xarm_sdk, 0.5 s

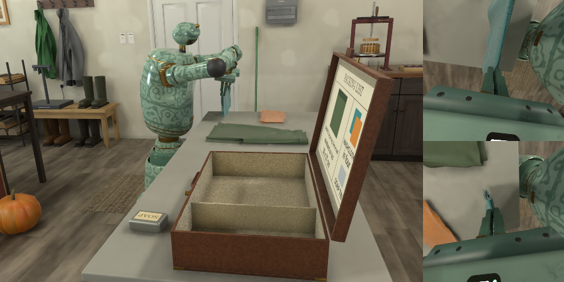R 358 -96 162, -17 9 -98, -99 1 17, 4. L 362 96 163, -17 -9 -98, -98 2 17, 4. Base. Camera 632 -2091 546, -16 94 -31, 99 16 -4
right.set_servo_cartesian([357.8, -96.0, 162.0, 170.1, 4.8, -91.2])
right.set_gripper_position(33)
left.set_servo_cartesian([362.2, 96.0, 163.0, 170.0, -5.5, -90.3])
left.set_gripper_position(35)
base.move(0.0, 0.0, 0.0)

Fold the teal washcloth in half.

right.set_servo_cartesian([360.2, -96.7, 157.9, 169.5, 4.6, -90.8])
right.set_gripper_position(17)
left.set_servo_cartesian([364.7, 95.2, 159.3, 169.0, -5.5, -90.2])
left.set_gripper_position(24)
base.move(0.0, 0.1, 0.0)
